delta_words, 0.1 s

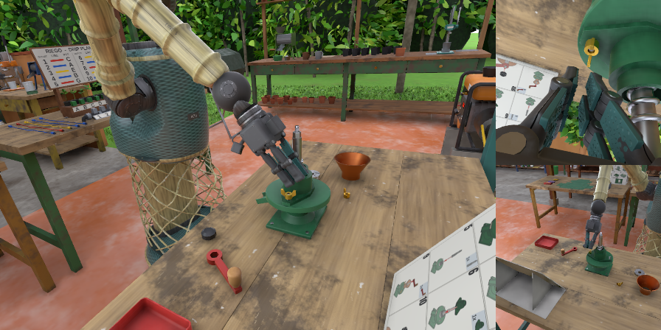R 80 290 567, 54 78 -31, 49 0 87, 13. Base. Camera 453, -3 41 91, 100 8 0

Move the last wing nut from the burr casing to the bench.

R left 4 up 4 near 1 tipaway 4 tipleft 6
